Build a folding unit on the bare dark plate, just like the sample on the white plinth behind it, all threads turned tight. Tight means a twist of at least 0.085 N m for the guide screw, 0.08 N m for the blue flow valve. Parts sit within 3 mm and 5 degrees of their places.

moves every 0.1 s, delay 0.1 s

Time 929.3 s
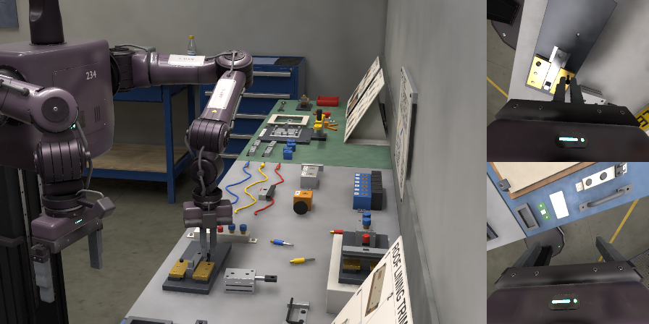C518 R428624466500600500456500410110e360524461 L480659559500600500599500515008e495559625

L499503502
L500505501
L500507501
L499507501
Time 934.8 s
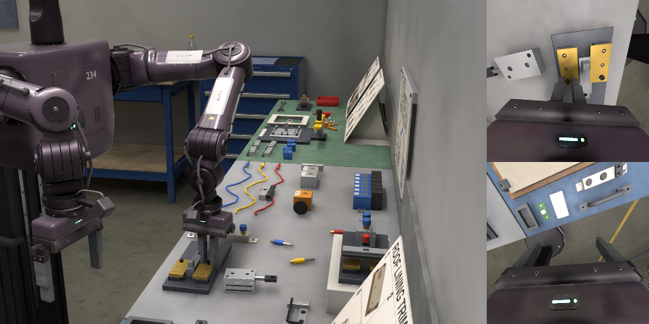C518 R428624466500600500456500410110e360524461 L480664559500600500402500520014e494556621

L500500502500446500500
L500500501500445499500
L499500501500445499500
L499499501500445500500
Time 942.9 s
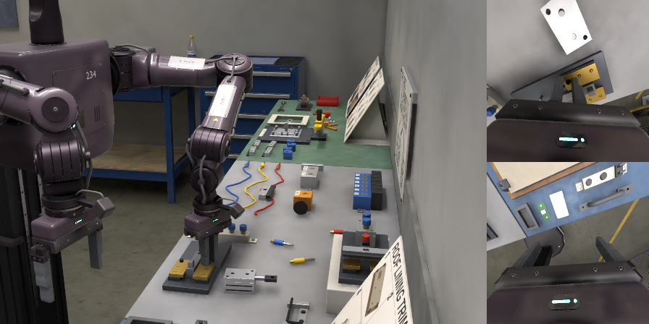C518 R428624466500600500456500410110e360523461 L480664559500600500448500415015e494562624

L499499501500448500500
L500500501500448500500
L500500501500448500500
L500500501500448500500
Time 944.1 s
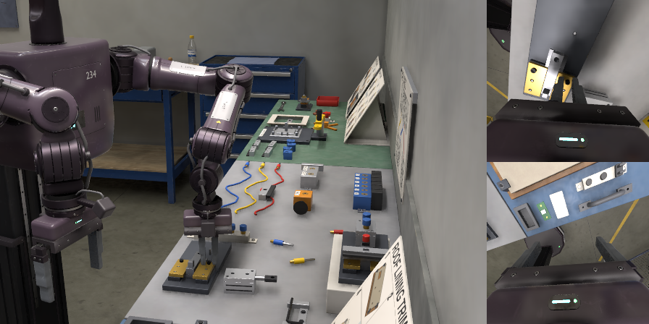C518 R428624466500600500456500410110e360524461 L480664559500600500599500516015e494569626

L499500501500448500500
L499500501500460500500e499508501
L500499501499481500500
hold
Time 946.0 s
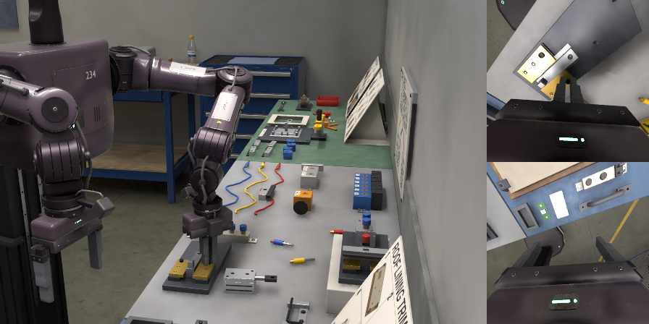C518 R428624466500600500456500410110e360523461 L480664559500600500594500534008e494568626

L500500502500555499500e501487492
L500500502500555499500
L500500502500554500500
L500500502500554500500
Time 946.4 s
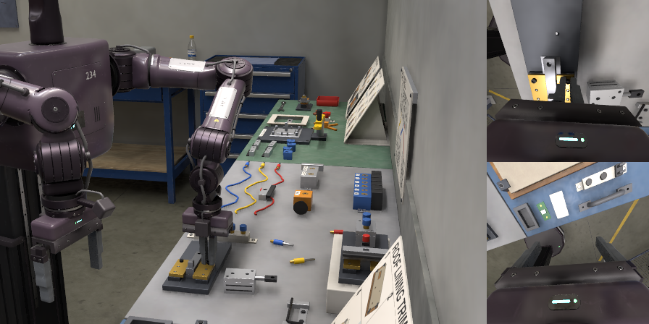C518 R428624466500600500456500410110e360524461 L480664559500600500593500462008e494564624

L500500502500554499500e499486490
L500500502500555499500
L500500501500555500500
L500500501500555500500e499485491
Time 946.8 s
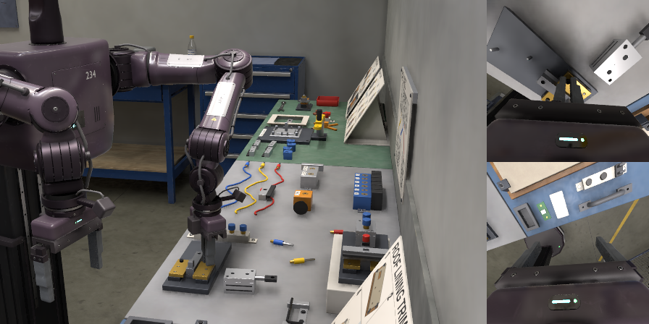C518 R428624466500600500456500410110e360523461 L480664559500600500535500406008e494558622

L500500501500555500500
L500500501500555499500
L500500501499554499500
L500500501499554500500e496484488
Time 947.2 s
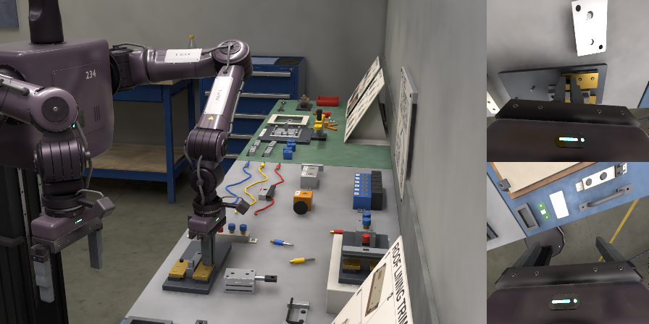C518 R428624466500600500456500410110e360523461 L480664559500600500445500417008e493551617

L500500501500555500500e498491493
L500500501500555500500
L500499501500555500500e500500499
L500499501500554500500
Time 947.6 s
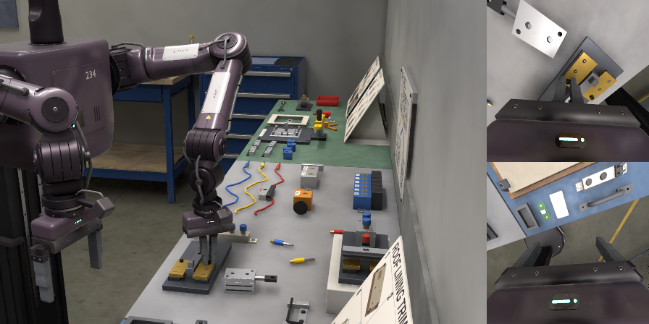C518 R428624466500600500456500410110e360523461 L480665559500600500401500485008e493547615

L500499501500554500500e500501499
L500499501500555500500e501503502
L500499501499555500500e500503500
L500499501499555500500e500502500
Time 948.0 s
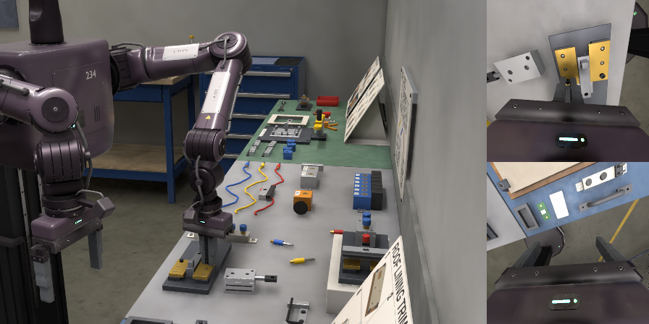C518 R428624466500600500456500410110e360523461 L480665559500600500422500563008e493548615

L500499501500555500500e500500499
L500499501500554500500
L500499501500542500500
L500499501500521500500
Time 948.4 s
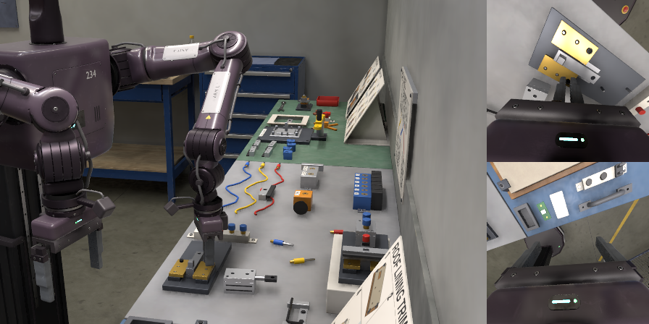C518 R428624466500600500456500410110e360523461 L480665559500600500492500600008e492545614

hold
hold
L500499501500499500510
L500499501500499500507
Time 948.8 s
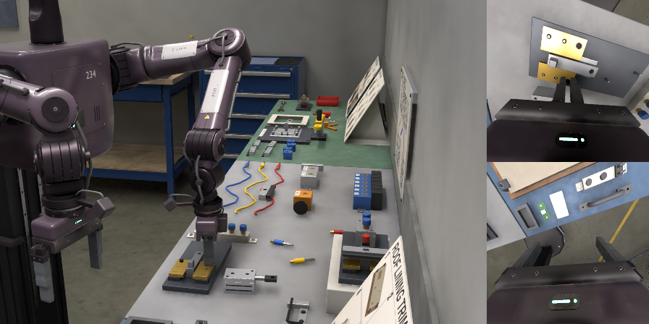C518 R428624466500600500456500410110e360523461 L480665559500600500502500600008e492545614

hold
hold
L499500502500497500500
L499500502500479500500
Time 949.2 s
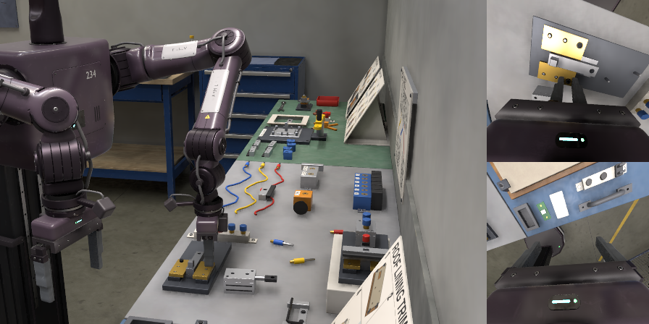C518 R428624466500600500456500410110e360523461 L480664559500600500502500600015e492545614

L498500502500458500500
L499500502500449500500
L500499501500448499500
L500499501500449499500e502513506
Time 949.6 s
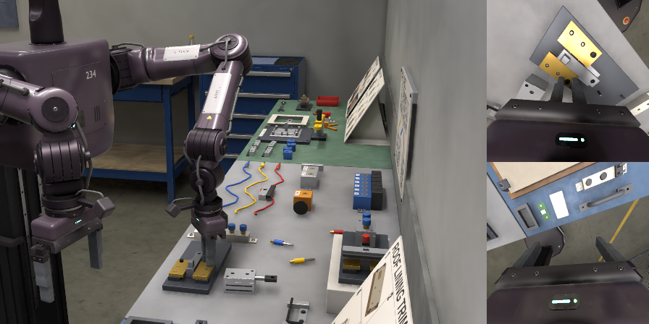C518 R428624466500600500456500410110e360523461 L480665559500600500443500582015e494551618

L500500501500448500500
L499500501500448500500
L499499501500448500500
L499499502500448500500e501511505
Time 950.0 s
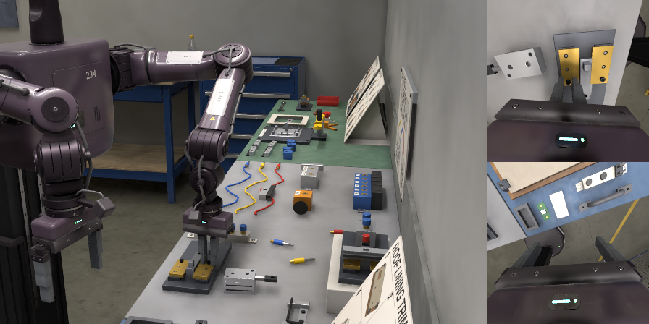C518 R428624466500600500456500410110e360523461 L480664559500600500402500517015e494557621

L500500502500449500500
L500500501500449499500
L499500501500448499500
L499499501500448500500
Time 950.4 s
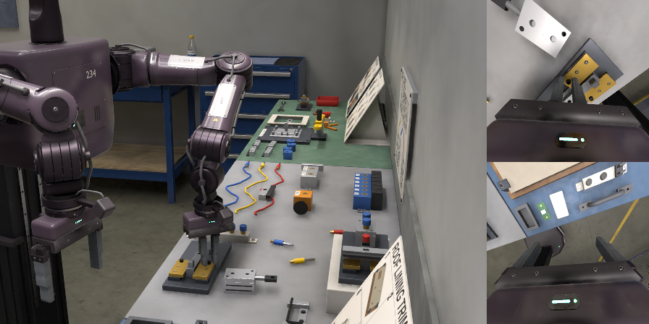C518 R428624466500600500456500410110e360523461 L480665559500600500418500442015e494563624

L499499502500448500500e500509505
L500500501500448500500
L500500501500448500500
L499499501500448500500
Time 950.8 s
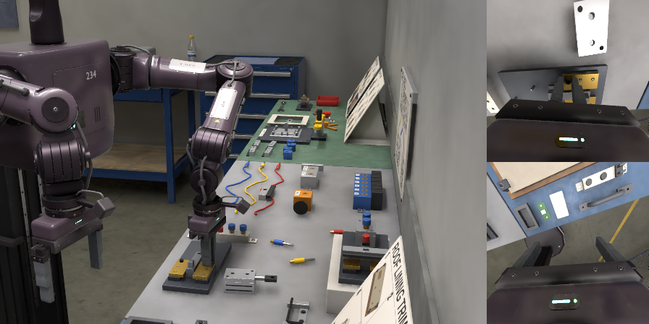C518 R428624466500600500456500410110e360524461 L480664559500600500484500401015e494568626

L499499501500448499500e500502501
L500500502500448500500e500498498
L500500501500448500500
L499500501500448500500e500500498
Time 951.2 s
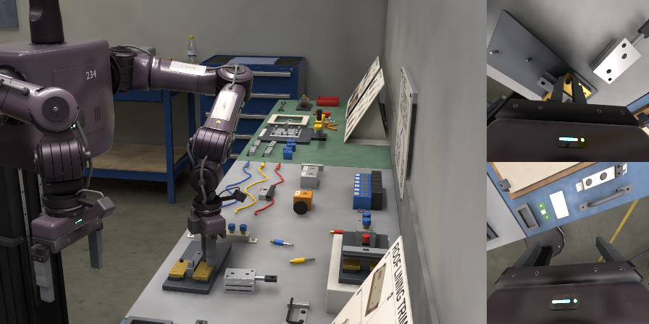C518 R428624466500600500456500410110e360523461 L480664559500600500559500419015e494569626

L499499501500449500500
L500499501500449500500e500501499
L499500502500448500500e500498497
L499499501500448500500
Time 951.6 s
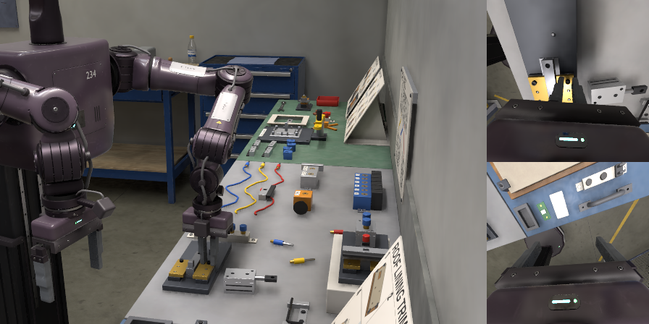C518 R428624466500600500456500410110e360523461 L480665559500600500599500485015e494569626

L499499501500452500500e500502500
L500500502500470500500
L500499501500490500500
hold
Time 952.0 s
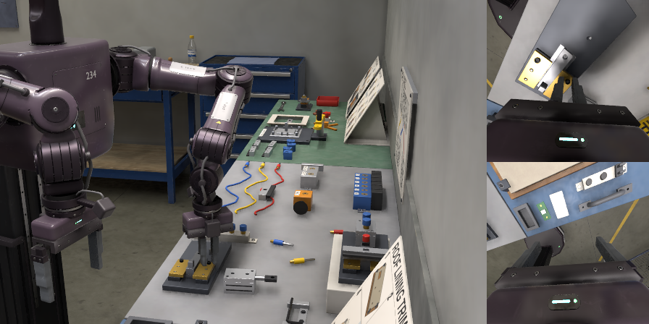C518 R428624466500600500456500410110e360524461 L480665559500600500592500539015e494570626

L499500501500500500485
hold
hold
hold
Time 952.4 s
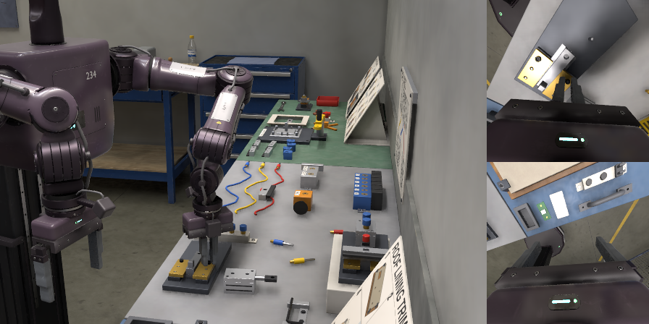C518 R428624466500600500456500410110e360524461 L480665559500600500592500540008e494570626

L500499502499501500500
L500499502499508500500
L500500502500517500500e501493497
L500500502500533500500
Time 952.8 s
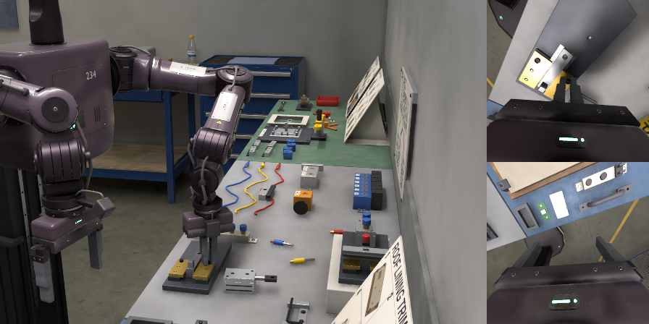C518 R428624466500600500456500410110e360524461 L480665559500600500596500528008e494568626

L500500502500548499500
L500500502500554499500
L500500502500554500500e501487493
L500500502500555500500
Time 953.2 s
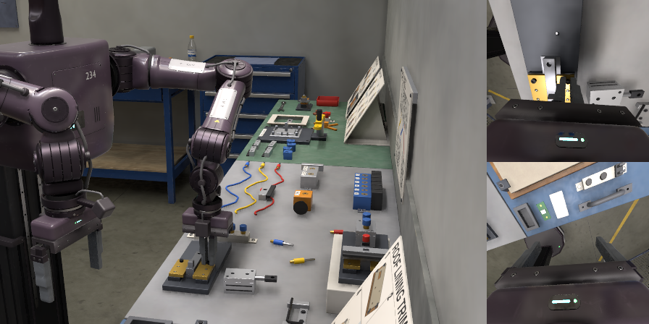C518 R428624466500600500456500410110e360524461 L480665559500600500588500453008e494564624

L500500502500555499500
L500500502500554499500e500486491
L500500502500555499500
L500500502500555500500
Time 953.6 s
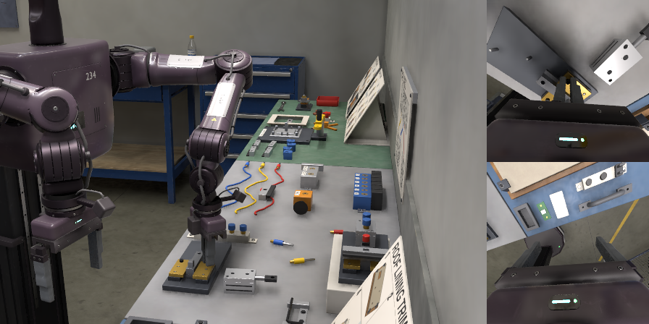C518 R428624466500600500456500410110e360523461 L480665559500600500525500403008e494558621

L500500501500554500500
L500500501500554499500e498485489
L500499501500555499500
L500499501500555500500
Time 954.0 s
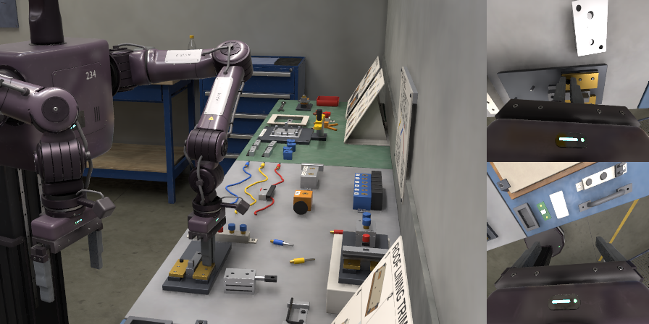C518 R428624466500600500456500410110e360524461 L480665559500600500445500417008e494551618

L500499501500555500500e497485490
L500499501500554500500e498491493
L500499501500554500500e499498496
L500499501499555500500e500501500
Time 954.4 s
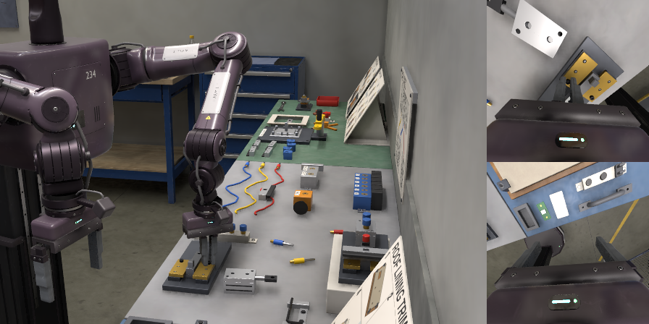C518 R428624466500600500456500410110e360523461 L480665559500600501401500485008e493548615

L500499501499555500500e500502500
L500499501500555500500e500500499
L500499501500555500500e500500499
L500499501500555500500e499497497
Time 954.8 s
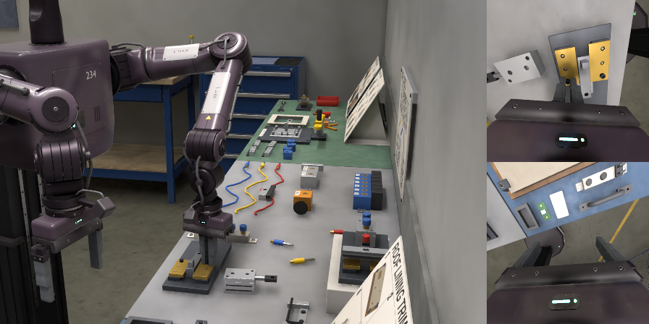C518 R428624466500600500456500410110e360523461 L480665559500600500423500563008e493548615

L500499501500554500500
L500499501500554500500
L499499501500551500500
L499499501500532500500
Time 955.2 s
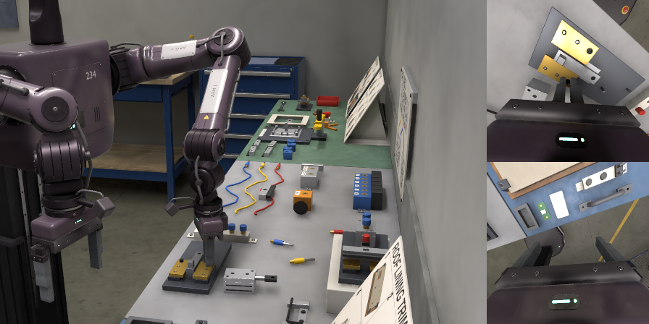C518 R428624466500600500456500410110e360524461 L480665559500600500492500600008e491543611

L499499501500511500500
hold
hold
hold
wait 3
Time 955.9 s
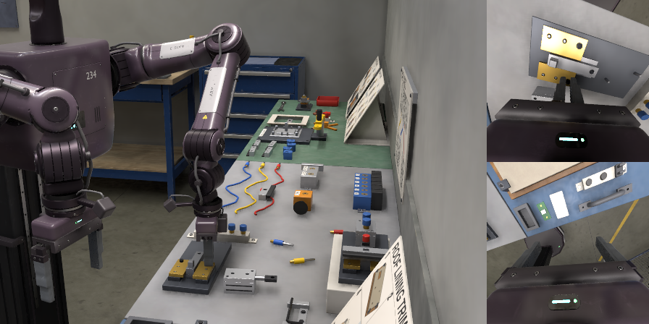C518 R428624466500600500456500410110e360524461 L480665559500600500502500600008e491542611

L499499501500500500510
L499499501500500500507
hold
hold
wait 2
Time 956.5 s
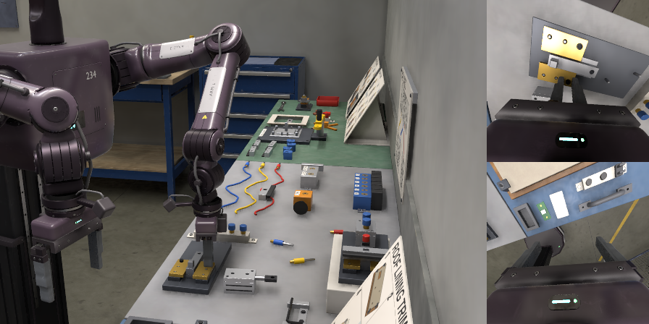C518 R428624466500600500456500410110e360524461 L480665559500600500502500600015e491542611

L500499502499488500500
L500499501499467500500
L499500502500453500500
L499500501500449500500
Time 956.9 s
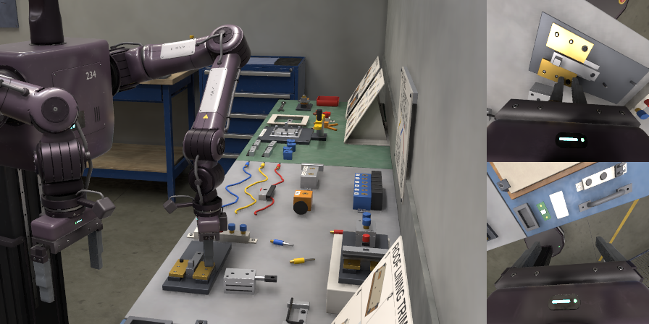C518 R428624466500600500456500410110e360524461 L480664559500600500479500598015e492544613

L500499501500448500500
L500499501500448500500
L499500501500448500500
L499500501500448500500
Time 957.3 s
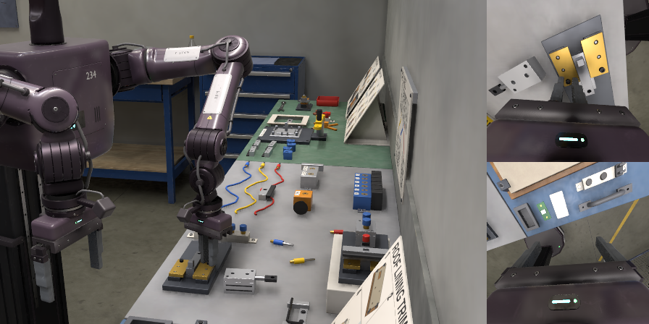C518 R428624466500600500456500410110e360524461 L480664559500600500416500554015e494551617

L500500501500448500500e501512504
L500500502500448499500
L499499501500448499500
L498499501500448500500
